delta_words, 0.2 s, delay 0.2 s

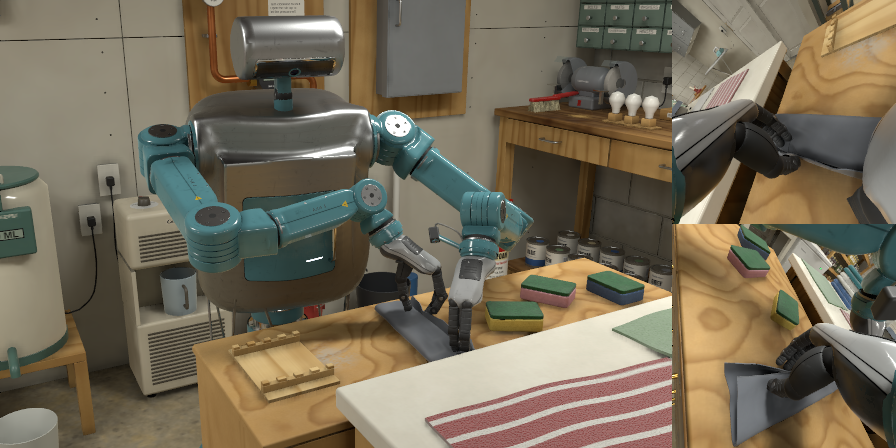R 150 531 1186, 0 100 -1, 92 0 -40, 25, tips 15 27 125, 21 67 126, 4 68 125. L 206 533 1054, 0 100 0, 30 0 95, 26, tips 15 -26 124, 21 -67 125, 4 -67 125. Base. Camera 560, 0 30 95, 100 1 0

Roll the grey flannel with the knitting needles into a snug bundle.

R left 1 down 2 near 1 tipaway 0 open 2t499498500i500500500m500500500 L down 1 tipaway 0 open 1t500500501i501499500m500500500 B500500500
